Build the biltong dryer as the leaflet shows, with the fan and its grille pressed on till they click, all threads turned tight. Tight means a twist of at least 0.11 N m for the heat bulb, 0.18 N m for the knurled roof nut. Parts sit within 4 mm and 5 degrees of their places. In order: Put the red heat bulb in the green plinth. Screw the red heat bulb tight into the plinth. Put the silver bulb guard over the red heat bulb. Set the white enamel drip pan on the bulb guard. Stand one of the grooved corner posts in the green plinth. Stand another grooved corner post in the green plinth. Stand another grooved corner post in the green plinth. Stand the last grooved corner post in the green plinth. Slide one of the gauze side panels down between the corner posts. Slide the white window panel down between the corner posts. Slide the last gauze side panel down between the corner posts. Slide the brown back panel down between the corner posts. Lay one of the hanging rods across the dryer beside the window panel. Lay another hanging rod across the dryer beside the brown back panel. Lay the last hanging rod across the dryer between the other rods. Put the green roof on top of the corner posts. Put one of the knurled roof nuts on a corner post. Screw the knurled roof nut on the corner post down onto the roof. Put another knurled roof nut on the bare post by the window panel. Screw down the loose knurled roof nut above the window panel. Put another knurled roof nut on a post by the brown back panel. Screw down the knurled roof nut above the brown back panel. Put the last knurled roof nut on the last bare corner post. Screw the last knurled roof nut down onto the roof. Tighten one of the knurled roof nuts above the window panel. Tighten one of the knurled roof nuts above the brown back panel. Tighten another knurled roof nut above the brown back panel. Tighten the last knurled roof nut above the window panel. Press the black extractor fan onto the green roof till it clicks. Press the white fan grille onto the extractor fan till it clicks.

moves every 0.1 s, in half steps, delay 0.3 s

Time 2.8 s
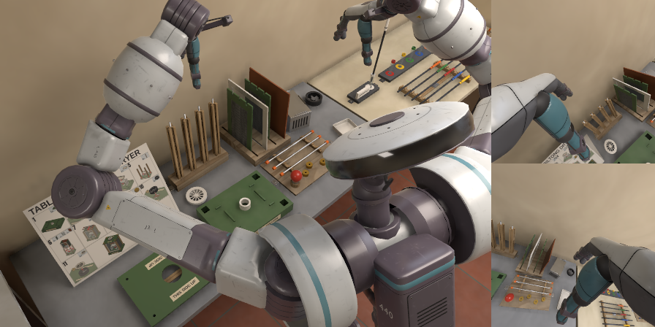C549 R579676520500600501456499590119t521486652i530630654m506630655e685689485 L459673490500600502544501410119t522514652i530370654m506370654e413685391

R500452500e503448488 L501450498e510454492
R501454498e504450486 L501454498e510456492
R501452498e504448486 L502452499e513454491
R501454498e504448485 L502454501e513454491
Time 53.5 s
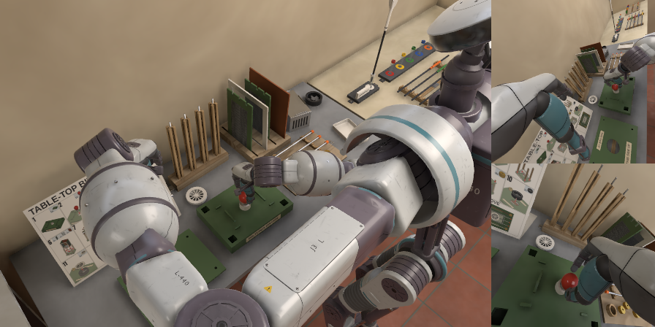C549 R498788469500600500455500589025t516526654i529588655m509555588e616768476 L440703413500600500494500400119t522514652i530370654m506370654e492636291

Rt509513500i493487497
Rt511512500i493488497
Rt512507500i494493498
Rt512506500i493494498
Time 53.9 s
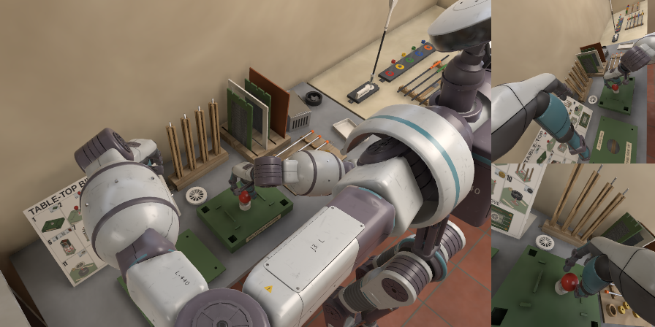C549 R498788469500600500455500589009t498537653i545577654m509555588e617768476 L440703413500600500494500400119t522514652i530370654m506370654e492636291

Rt513506499i492494497
Rt514507499i492494497
Rt515508498i491494497
R500502500t516509498i491493497
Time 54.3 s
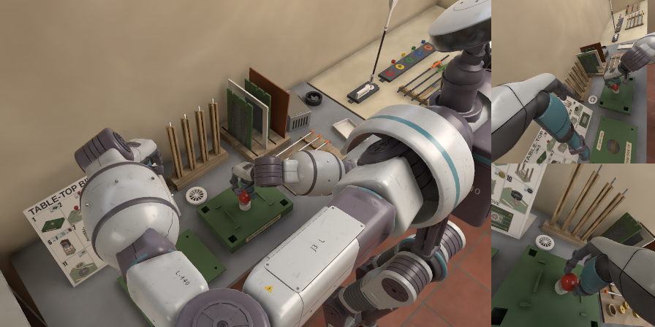C549 R498788469500600500455500589007t502538654i541574655m509555588e617767476 L440703413500600500494500400119t522514652i530370654m506370654e492636291

Rt516510497i492491496
Rt514511497i493490497
Rt511512497
Rt504496500i497504500
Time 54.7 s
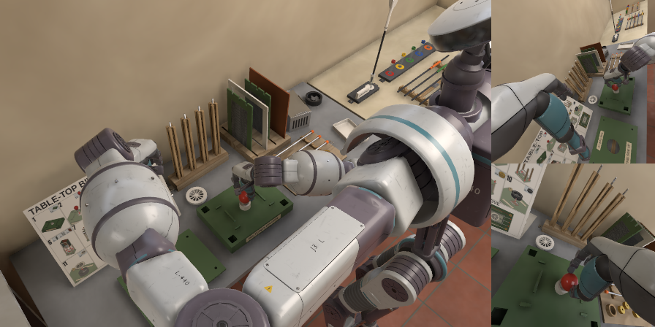C549 R498788469500600500455500589015t511533654i531581655m509555588e616767476 L440703413500600500494500400119t522514652i530370654m506370654e492636291

Rt501493500i499506500
Rt498494500i502506500
Rt490498500i509502500
Rt482505500i517496500
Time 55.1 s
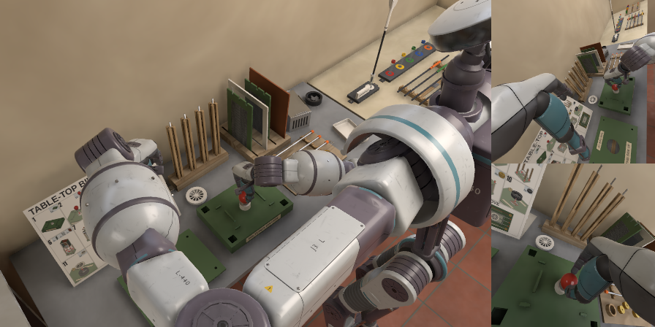C549 R498788469500600500455500589018t521531653i523583655m509555588e617767476 L440703413500600500494500400119t522514652i530370654m506370654e492636291

Rt480510500i520490500
Rt486511500i513489500
Rt497512500i504489499
Rt507513500i495488498
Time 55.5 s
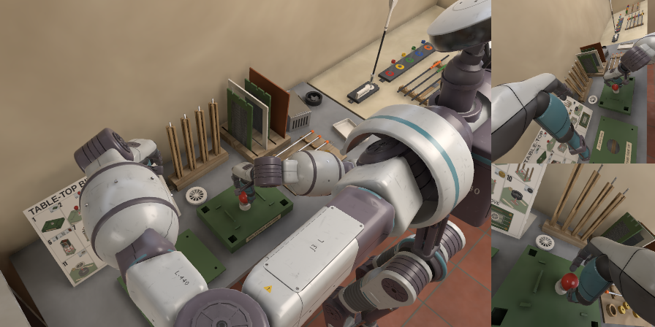C549 R498789469500600500455500589024t511527653i532587655m509555588e617768476 L440703413500600500494500400119t522514652i530370654m506370654e492636291

Rt511514500i492487497
Rt512508501i494492498
Rt512507500i494493497
Rt513506499i493494497
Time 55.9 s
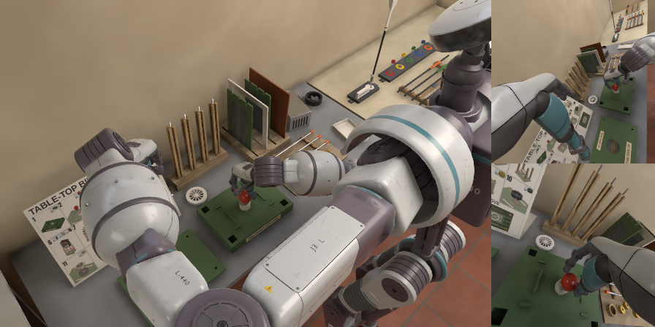C549 R498789469500600500455500589005t500539654i544573654m509555588e617768476 L440703413500600500494500400119t522514652i530370654m506370654e492636291

Rt514506499i492494497
Rt515507498i491494497
R500502500t515508498i490493497
Rt516509497i491492496
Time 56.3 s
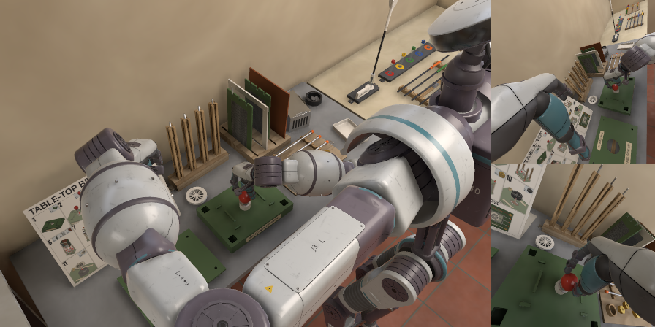C549 R498788469500600500455500589007t503537654i541575655m509555588e617768476 L440703413500600500494500400119t522514652i530370654m506370654e492636291

Rt515511497i492491496
Rt512512497i495490497
Rt505497500i496504500
Rt502494500i498507501
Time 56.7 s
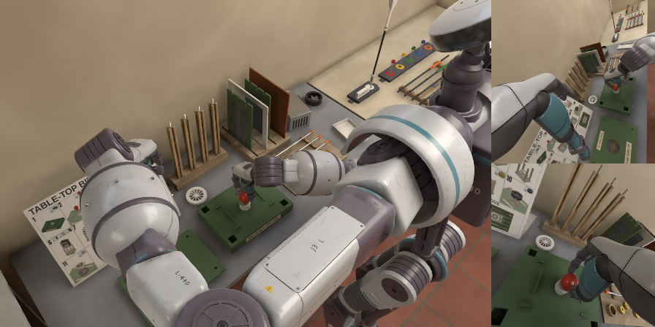C549 R498788469500600500455500589016t513532654i530581655m509555588e617767476 L440703413500600500494500400119t522514652i530370654m506370654e492636291

Rt500493500i500507500
Rt494496500i506504500
Rt485502500i514498500
R500500500t479508500i519492500
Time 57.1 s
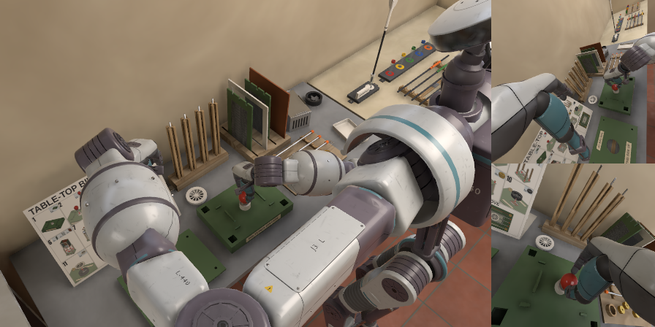C549 R498788469500600500455500589020t521530653i523584654m509555588e617768476 L440703413500600500494500400119t522514652i530370654m506370654e492636292

Rt482511499i517489500
Rt492512500i508490500
Rt503513500i498489498
Rt510514500i492487497
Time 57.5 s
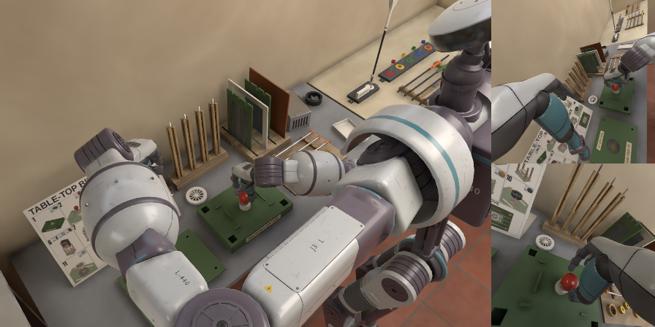C549 R498789470500600500455500589022t507528654i537585655m509555588e617768476 L440703413500600500494500400119t522514652i530370654m506370654e492636291

Rt512508501
Rt512507500i494493498
Rt512506500i493493498
Rt513506499i492494497
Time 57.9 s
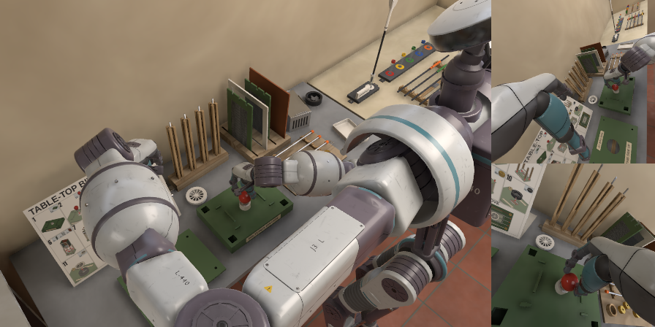C549 R498789469500600500455500589004t500540653i543573654m509555588e617768476 L440703413500600500494500400119t522514652i530370654m506370654e492636291

Rt514507499i491494497
Rt516508498i491494496
Rt516509498i491493497
Rt516510497i492491497
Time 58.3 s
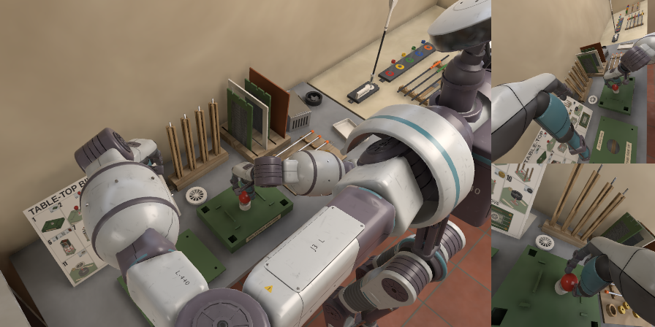C549 R498788470500600500455500589009t504536654i539576655m509555588e617768476 L440703413500600500494500400119t522514652i530370654m506370654e492636291

Rt514511497i494491497
Rt506497500i495503500
Rt503495500i498506500
Rt501493500i499507500
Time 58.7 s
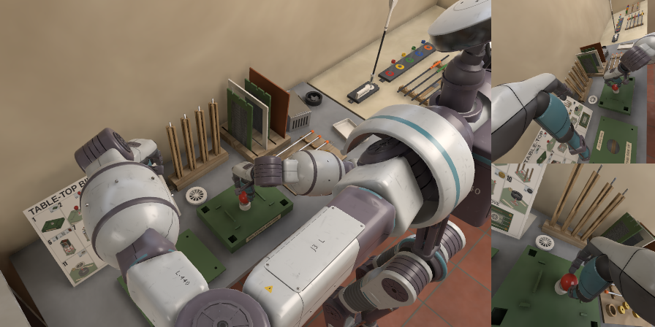C549 R498788470500600500455500589015t515532654i528581655m509555588e617767476 L440703413500600500494500400119t522514652i530370654m506370654e492636291

Rt497495500i503505500
Rt488500500i511500500
R500500500t481506500i518494500
Rt480511500i519490500
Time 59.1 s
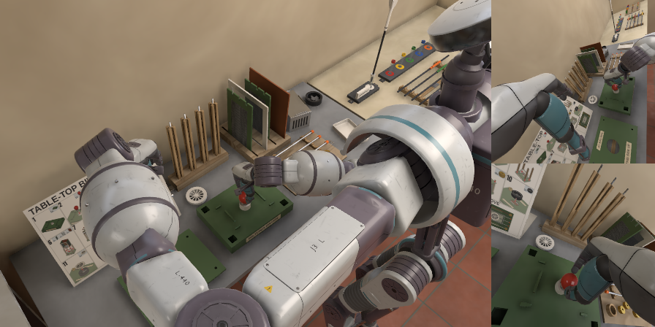C549 R498789469500600500455500589023t521527653i523586655m509555588e617768476 L440703413500600500494500400119t522514652i530370654m506370654e492636292

Rt488512500i511490500
Rt499512500i501489499
Rt508513500i494487498
Rt511513500i492487497
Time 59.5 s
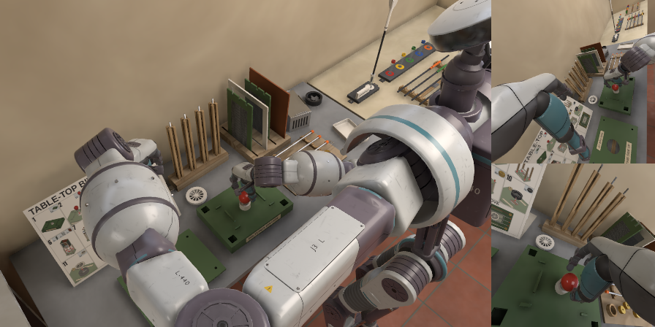C549 R498789469500600500455500589018t503530654i541583655m509555588e617768476 L440703413500600500494500400119t522514652i530370654m506370654e492636291

Rt512508501i494492498
Rt512506500i494493497
Rt513506499i493494497
Rt515506499i492494497
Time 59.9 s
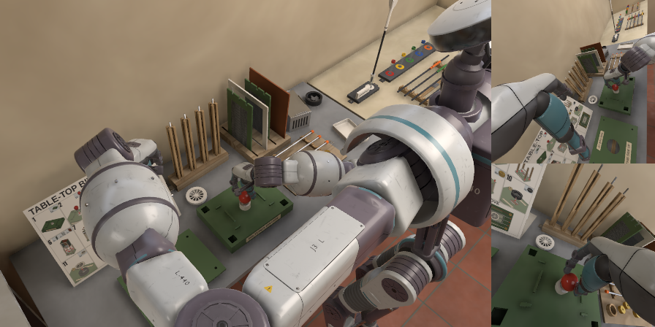C549 R498789469500600500455500589004t500540654i542573654m509555588e617768476 L440703413500600500494500400119t522514652i530370654m506370654e492636291

Rt516507498i491494497
Rt516508498i490493497
Rt516510497i491492496
Rt514511497i493490496
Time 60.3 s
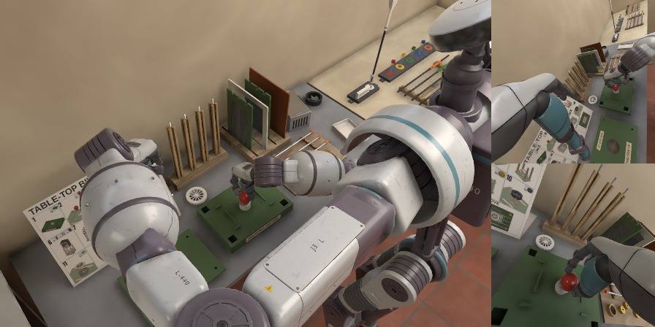C549 R498789469500600500455500589010t505536654i538577655m509555588e617768476 L440703413500600500494500400119t522514652i530370654m506370654e492636291

Rt511512497i496490497
Rt504496500i497505500
Rt502493500i499508501
Rt500493500i501507500
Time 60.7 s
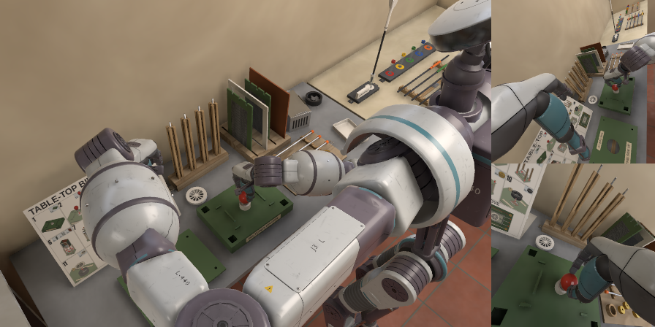C549 R498788469500600500455500589015t517532653i526580654m509555588e617767476 L440703413500600500494500400119t522514652i530370654m506370654e492636291

R500504500t492497500i507503500
Rt483503500i515497500
Rt479509500i519491500
Rt484512500i515489500
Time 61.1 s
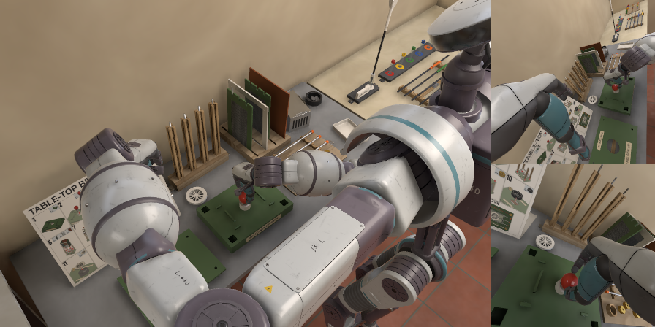C549 R498789469501600500455500589024t521527653i524587655m509555588e617768476 L440703413500600500494500400119t522514652i530370654m506370654e492636291

Rt495512500i506489499
Rt505513500i497488498
Rt510513500i492487497
Rt511508500i493492498
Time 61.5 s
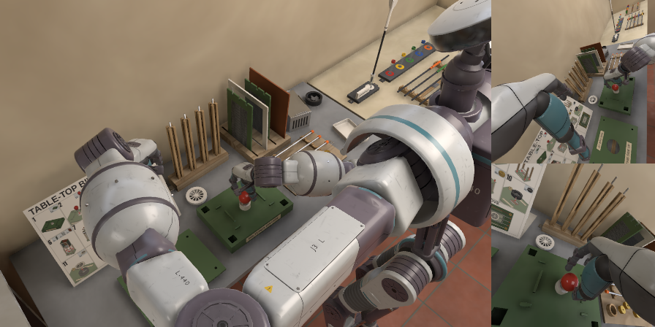C549 R498789469500600500455500589015t500532653i544580655m509555588e617768476 L440703413500600500494500400119t522514652i530370654m506370654e492636291

Rt512507500
Rt513506500i494494498
Rt513506499i492495497
Rt515506499i491495497
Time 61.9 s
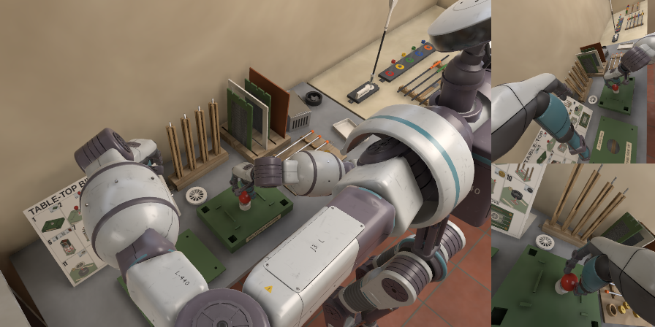C549 R498789469500600500455500589003t501540653i542573654m509555588e617768476 L440703413500600500494500400119t522514652i530370654m506370654e492636291

Rt516507498i491494497
Rt515508497i491494497
Rt514509497i492492497
Rt512510497i494491497
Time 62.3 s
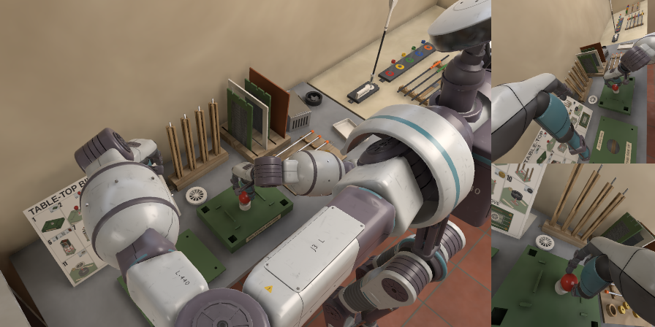C549 R498788469500600500455500589010t507536654i536577654m509555588e617768476 L440703413500600500494500400119t522514652i530370654m506370654e492636291

Rt505497500i496504500
Rt502494500i498507500
Rt501493500i500508500
Rt496495500i505505500
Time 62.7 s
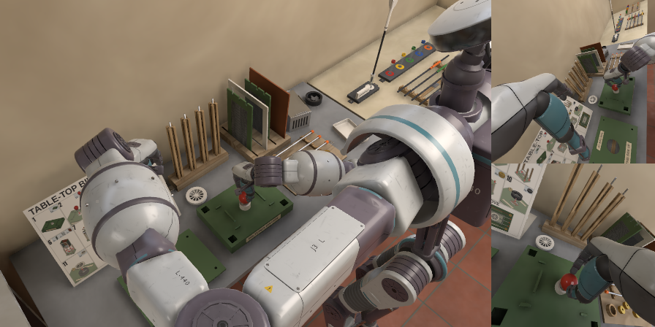C549 R498788470500600500455500589015t519532653i525580654m509555588e617768476 L440703413500600500494500400119t522514652i530370654m506370654e492636292

Rt487500500i513499500
R500500500t480507500i518493500
Rt481511500i518489500
Rt490512500i509490500
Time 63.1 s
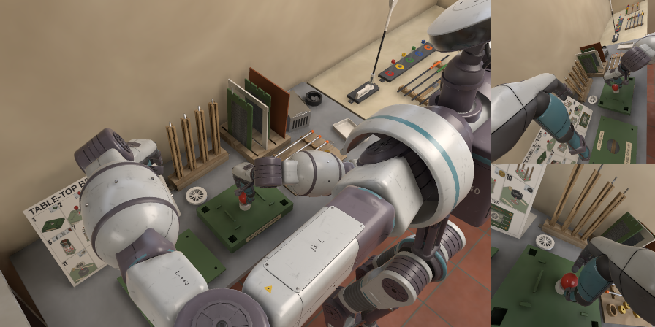C549 R498789469500600500455500589025t520526653i524588654m509555588e617768476 L440703413500600500494500400119t522514652i530370654m506370654e492636291

Rt502512500i500489499
Rt509514500i493487498
Rt510512500i492488497
Rt511507501i494493498
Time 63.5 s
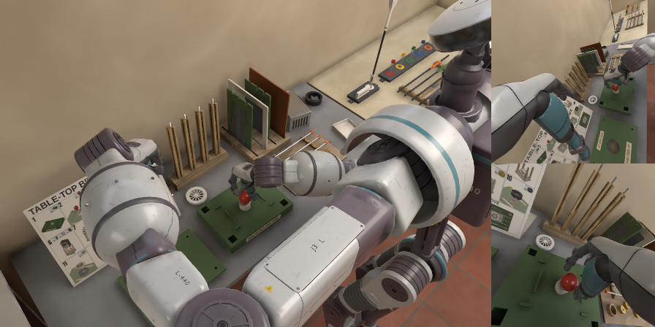C549 R498789469500600500455500589012t498535653i545578655m509555588e617768476 L440703413500600500494500400119t522514652i530370654m506370654e492636291

Rt512506500i494494497
Rt513505499i493495497
Rt515505498i492495497
Rt516505498i492496497
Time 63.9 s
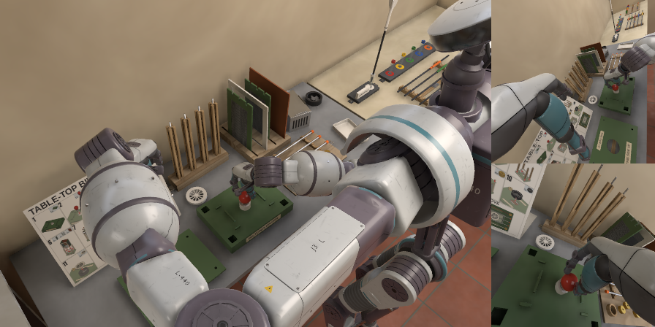C549 R498789469500600500455500589003t501540654i541573654m509555588e617768476 L440703413500600500494500400119t522514652i530370654m506370654e492636291

Rt516506498i491496498
Rt516507498i492495498
Rt515508498i493494498
Rt513508498
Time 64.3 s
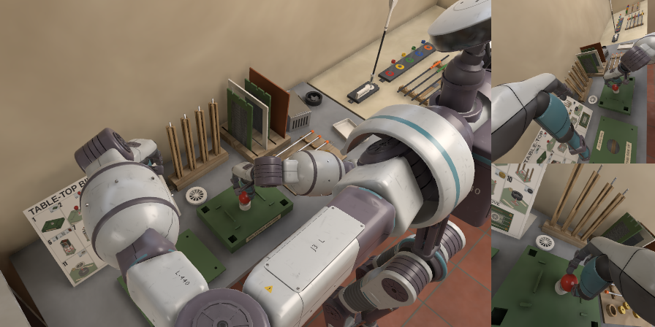C549 R498788469500600500455500589008t507537653i534576654m509555588e617767476 L440703413500600500494500400119t522514652i530370654m506370654e492636291

Rt506492501i496509501
Rt505490501i498512501
Rt501491501i501511501
Rt490497501i509503501
